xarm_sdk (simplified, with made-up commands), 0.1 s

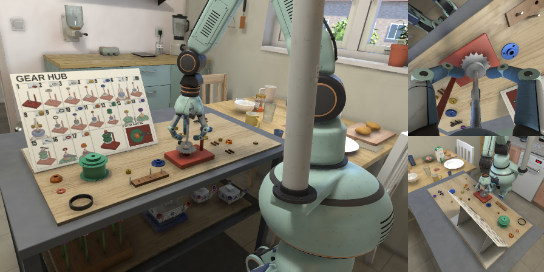R 324 124 95, 1 0 -100, 91 41 1, 42, tips 0 -30 132, 25 14 132, -25 14 132. Base. Camera -295 715 466, 62 -68 -39, -71 -70 8
arm.set_servo_cartesian([324.3, 123.5, 95.1, 179.5, 0.1, 114.0])
arm.set_gripper_position(252)
arm.move_thumb(0.0, -30.4, 132.1)
arm.move_index(24.5, 14.1, 132.1)
arm.move_middle(-25.0, 14.0, 132.0)
base.move(0.0, 0.0, 0.0)

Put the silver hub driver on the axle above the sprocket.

arm.set_servo_cartesian([324.4, 123.5, 95.1, 179.5, 0.2, 114.0])
arm.set_gripper_position(270)
arm.move_thumb(0.0, -30.2, 132.0)
arm.move_index(25.8, 14.5, 132.1)
arm.move_middle(-26.8, 14.9, 132.0)
